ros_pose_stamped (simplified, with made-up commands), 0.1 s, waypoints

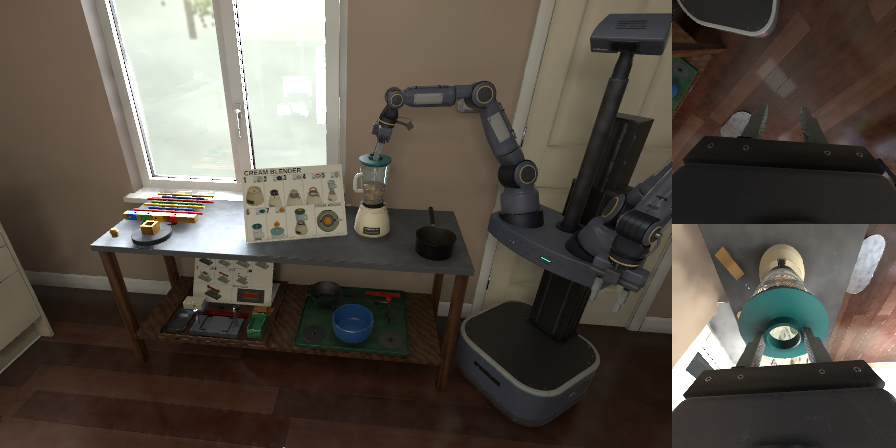R 512 -514 340, 22 -14 -97, 54 84 0, 55. L 334 323 147, 3 0 -100, -9 100 0, 46. Base. Camera 1348 659 811, -43 -77 -48, -87 49 0
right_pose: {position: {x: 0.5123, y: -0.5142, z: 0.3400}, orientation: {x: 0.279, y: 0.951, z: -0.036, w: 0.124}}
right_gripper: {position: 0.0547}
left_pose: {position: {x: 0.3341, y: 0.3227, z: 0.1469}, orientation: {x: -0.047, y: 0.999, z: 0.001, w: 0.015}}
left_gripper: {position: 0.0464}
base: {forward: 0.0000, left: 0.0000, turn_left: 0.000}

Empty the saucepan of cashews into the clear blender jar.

right_pose: {position: {x: 0.5118, y: -0.5139, z: 0.3191}, orientation: {x: 0.279, y: 0.951, z: -0.037, w: 0.125}}
right_gripper: {position: 0.0454}
left_pose: {position: {x: 0.3344, y: 0.3232, z: 0.1471}, orientation: {x: -0.046, y: 0.999, z: 0.004, w: 0.015}}
base: {forward: 0.0001, left: -0.0001, turn_left: 0.001}
